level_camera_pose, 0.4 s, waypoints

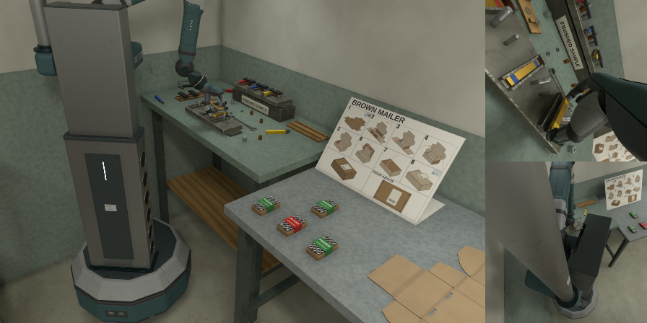R -76 619 1495, 27 90 -33, 79 -1 62, 43, tips 15 7 125, 15 87 126, 6 44 63. Base. Camera 1536, 2 50 87, 100 -4 0
R481655624527590467579499562043t500500500i500500500m500500500 B500500500

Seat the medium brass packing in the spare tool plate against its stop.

R479657622527590467579500562029t501514500i501486500m500500501
